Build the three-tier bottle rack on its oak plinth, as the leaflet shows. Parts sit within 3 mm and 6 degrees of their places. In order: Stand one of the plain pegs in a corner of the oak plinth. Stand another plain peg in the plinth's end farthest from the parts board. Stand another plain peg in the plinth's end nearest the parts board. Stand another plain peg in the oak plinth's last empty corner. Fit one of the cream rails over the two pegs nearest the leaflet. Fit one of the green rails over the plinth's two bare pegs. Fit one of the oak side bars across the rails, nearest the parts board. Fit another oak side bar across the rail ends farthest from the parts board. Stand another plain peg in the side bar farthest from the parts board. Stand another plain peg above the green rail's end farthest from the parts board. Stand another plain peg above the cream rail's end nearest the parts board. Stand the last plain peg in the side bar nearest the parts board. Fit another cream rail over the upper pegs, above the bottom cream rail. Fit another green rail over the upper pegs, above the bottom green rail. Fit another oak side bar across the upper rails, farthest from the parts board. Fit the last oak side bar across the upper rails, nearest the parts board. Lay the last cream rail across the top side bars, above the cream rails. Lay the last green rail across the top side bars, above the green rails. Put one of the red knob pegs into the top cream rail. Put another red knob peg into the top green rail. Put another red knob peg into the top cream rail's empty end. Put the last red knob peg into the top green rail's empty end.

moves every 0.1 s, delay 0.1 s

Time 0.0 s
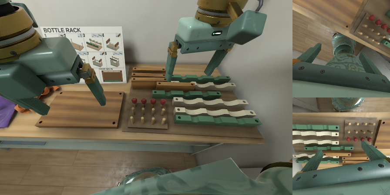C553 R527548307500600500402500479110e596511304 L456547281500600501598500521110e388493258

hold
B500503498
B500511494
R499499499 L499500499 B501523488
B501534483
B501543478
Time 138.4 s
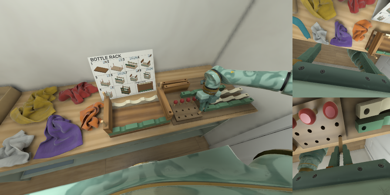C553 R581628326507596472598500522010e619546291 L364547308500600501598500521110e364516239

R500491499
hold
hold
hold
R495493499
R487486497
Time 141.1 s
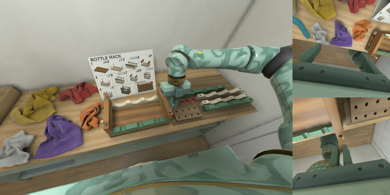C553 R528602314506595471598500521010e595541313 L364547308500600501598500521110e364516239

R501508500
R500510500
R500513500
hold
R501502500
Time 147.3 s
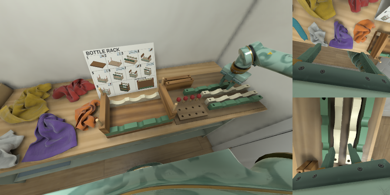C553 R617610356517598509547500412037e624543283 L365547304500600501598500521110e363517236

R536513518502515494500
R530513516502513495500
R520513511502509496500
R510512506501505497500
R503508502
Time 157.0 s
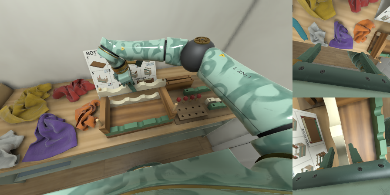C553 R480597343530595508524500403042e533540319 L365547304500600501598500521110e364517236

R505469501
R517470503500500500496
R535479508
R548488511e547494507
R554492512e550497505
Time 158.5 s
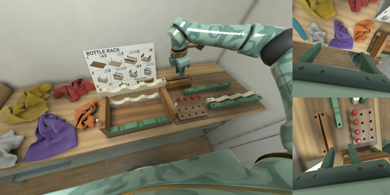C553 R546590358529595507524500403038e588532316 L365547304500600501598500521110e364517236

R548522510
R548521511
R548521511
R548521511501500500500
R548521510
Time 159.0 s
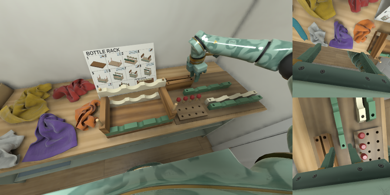C553 R571602364529595506524499403038e602538308 L365547304500600501598500521110e363517236

R549522510
R548521511
R548521511
R544520510
R537519508
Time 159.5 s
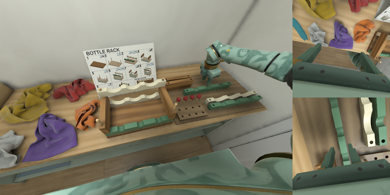C553 R597613370529595507524500403038e609544302 L365547304500600501598500521110e363517236

R527517506
R515515503
R506510501
R501504501
hold
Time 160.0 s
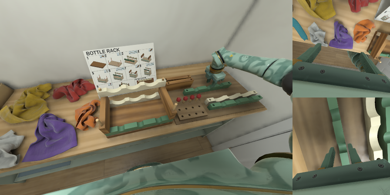C553 R607621372529595507524500403038e609548301 L365547304500600501598500521110e363517236

hold
R500500499500501500500
hold
hold
hold
R500506499
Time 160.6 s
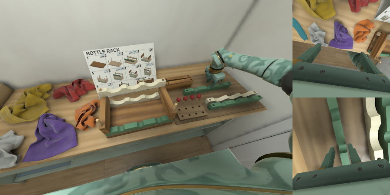C553 R607621372529595507523500403038e609548301 L365547304500600501598500521110e363517236

R500514498
R500520498
R500522499
R500520499
R500515499
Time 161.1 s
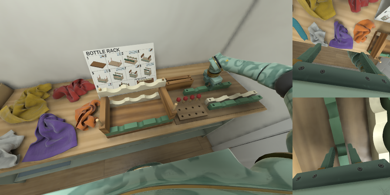C553 R607629372529595507523500403038e607552302 L365547304500600501598500521110e363517236

R500507499
hold
hold
hold
R500500500500500500462
hold
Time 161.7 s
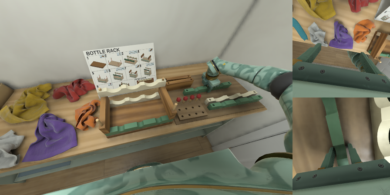C553 R607633371529595507523500403038e606554302 L365547304500600501598500521110e363517236

hold
hold
R500496500
R500491500
R500484500
R500479499
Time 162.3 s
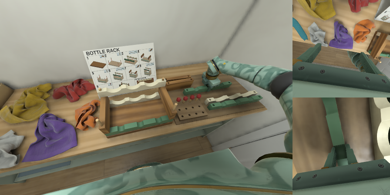C553 R607632371529595507523500403026e606553302 L365547304500600501598500521110e363517236

R500478499
R500483500
R501489500
R500495500
hold
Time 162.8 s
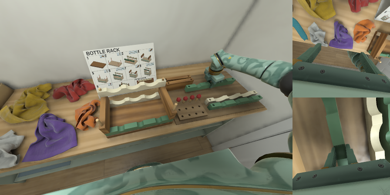C553 R607623371529595507523500403026e609549301 L365547304500600501598500521110e363517236

hold
hold
R495491497
R489483493
R478476486
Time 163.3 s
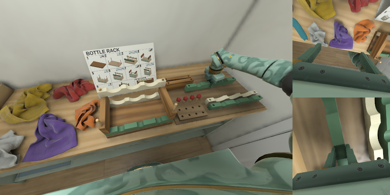C553 R606621371529595507523500403026e609549301 L364547304500600501598500521110e363517235

R468472480500499499500
R462469477
R460467475
R459467475
R459468475
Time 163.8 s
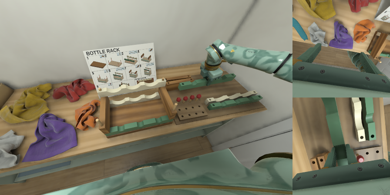C553 R590608361530595508524501403026e613542298 L365547304500600501598500521110e363517236

R457470474
R456474473
R453479472e488489512
R452483471e484490515
R451486470e479492518
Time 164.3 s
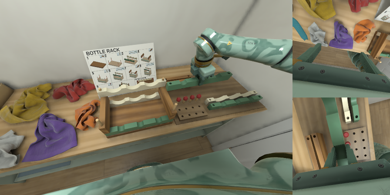C553 R565593346530595508524501403026e609536302 L365547304500600501598500521110e363517236

R451487471e476493519
R451488471500500501500
R450488470
R450488469
R451488470
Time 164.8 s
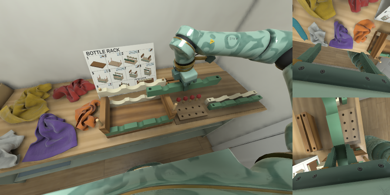C553 R539586331530595508523501403026e595533312 L365547304500600501598500521110e363517236

R451489470e456490518
R451490470
R450492470
R450494470499499501500
R450497469
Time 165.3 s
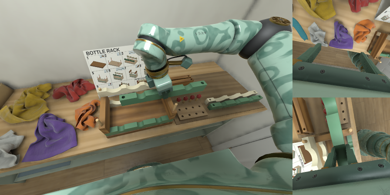C553 R513581316530595509523501403026e571529321 L365547304500600501598500521110e364517236

R452499470
R457502472
R463505477
R476510485
R490513493
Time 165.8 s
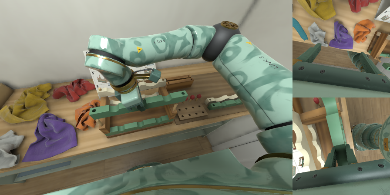C553 R492583303530595509524502403026e545532322 L365547304500600501598500521110e364517236

R497509498
hold
hold
hold
hold
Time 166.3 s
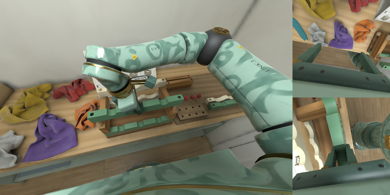C553 R490586302529595509524501403026e542535321 L365547304500600501598500521110e364517236

R501499499
hold
R500499499
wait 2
R500500500499500500500
R499502500
R499505500
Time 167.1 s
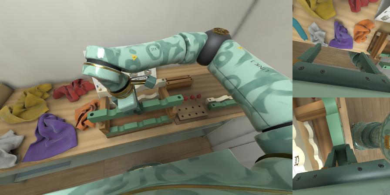C553 R490586302529595508524500403026e542535321 L365547304500600501598500521110e364517236

R500507499
R501509499
R501512499
R500514499
R500515500
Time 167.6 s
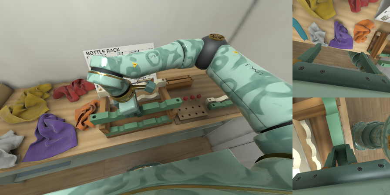C553 R490592302529595507524500403026e542538321 L365547304500600501598500521110e364517236

R500515500
R500515499
R500513499500500500500
R500511499
hold
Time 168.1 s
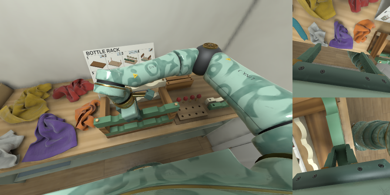C553 R490600302529595507524500403026e542544321 L365547304500600501598500521110e364517236

R500501499
hold
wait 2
R501501499499500500516
hold
hold
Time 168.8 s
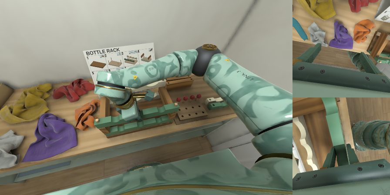C553 R490601302529595507524500403042e542545321 L365547304500600501598500521110e364517236

R500500500
R500495500
R500487500
R501474500
R501461500501500500500
R507461509502500501490
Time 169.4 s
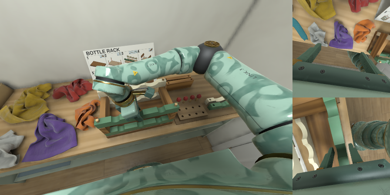C553 R490596302529595507524500403042e542541321 L365547304500600501598500521110e364517236

R518472524504499503500
R528483537506499505500
R532491543507499506500
R533494544507500506500
R533495544507500505500
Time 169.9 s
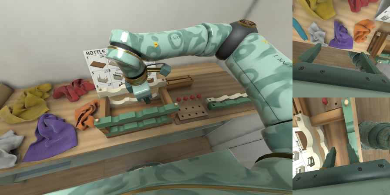C553 R500582316522596515525509404032e558531322 L365547304500600501598500521110e363517236

R532495544508499505500
R532495544508499506500e543506490
R533496544508499506500e541508488
R534498544508499506500
R532502543508500506500
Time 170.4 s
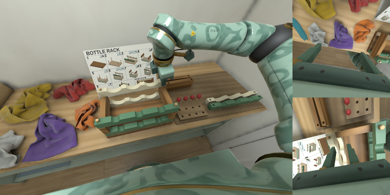C553 R517580339511596527525524406032e582532318 L365547304500600501598500521110e364517236

R531508543507500506500
R530517541507499505500
R529524538507499505500
R528529537507500505500
R527530536507500505500
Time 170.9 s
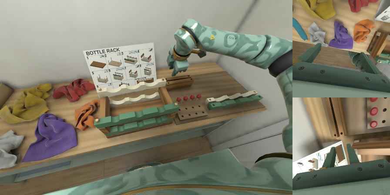C553 R533586361501592539523537410032e598540310 L365547304500600501598500521110e364517236

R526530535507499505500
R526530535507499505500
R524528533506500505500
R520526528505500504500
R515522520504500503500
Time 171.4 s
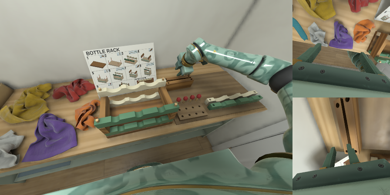C553 R547602380493587549520549415032e604551305 L365547304500600501598500521110e363517236

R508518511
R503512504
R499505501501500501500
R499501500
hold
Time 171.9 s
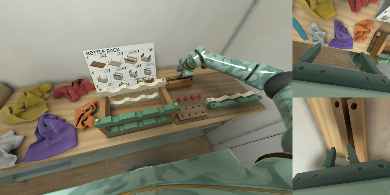C553 R552610386490585552519553417032e604555304 L365547304500600501598500521110e364517236

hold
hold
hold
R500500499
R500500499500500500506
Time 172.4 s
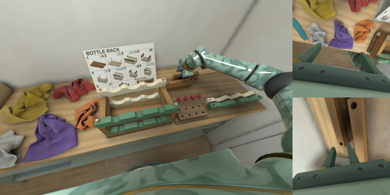C553 R551610386490585552518553417032e604555304 L365547304500600501598500521110e364517236

R500500499498500499500
R501500497496499499500
R501501496494499499500
R501503495493500499500
R501503495492500498500e494493506
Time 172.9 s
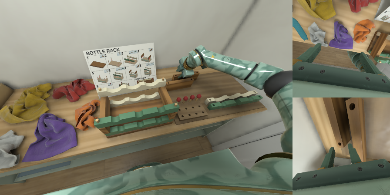C553 R552610385491588548520548415038e603555304 L365547304500600501598500521110e364517236

R502502495492500498500
R502501495493500498500
R501502494493499498500
R501501495492499498500
R501501495492500499500
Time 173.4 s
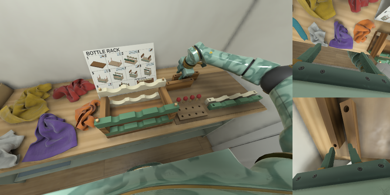C553 R553612383494593535522536409038e600552307 L365547304500600501598500521110e363517236

R501501495492500499500
R502502495493500498500
R502501495493500498500
R501502494492499498500
R501502495492499498500
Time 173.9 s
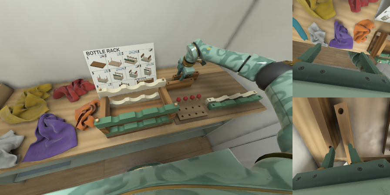C553 R553613380497598522522522405038e597551310 L365547304500600501598500521110e363517236

R501501495493500498500
R501501495493500498500
R502501494492500498500
R502502495492500499500
R501504495493499499500
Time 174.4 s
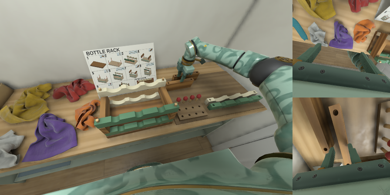C553 R554614378500600507524507403038e592550313 L365547304500600501598500521110e363517236

R501511496495499499500
R500520498498500499500
R501523499
R500520499
R500512500
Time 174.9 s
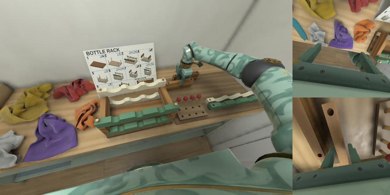C553 R555621376502600500524499403038e588553314 L365547304500600501598500521110e364517236

hold
hold
R500499500500500500462
hold
hold
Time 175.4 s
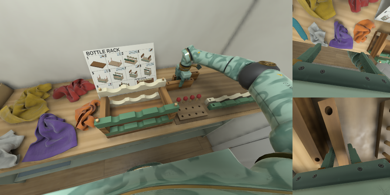C553 R554624376502600500524500403026e587554314 L365547304500600501598500521110e363517236

hold
hold
R501495499
R501490499
R500482500
R500477499
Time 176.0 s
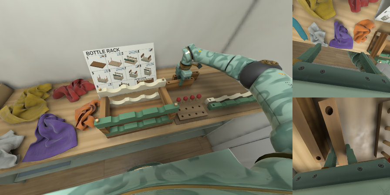C553 R555622376502600500524500403026e588553314 L365547304500600501598500521110e363517236

R500478499
R500484499
R500491500
hold
hold
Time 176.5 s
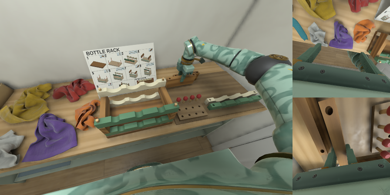C553 R555614376502600500524500403026e589549314 L365547304500600501598500521110e363517236

R497491499500499500500
R492482499500497500500
R482471500500494500500
R473465500500491500500
R465461500500489500500
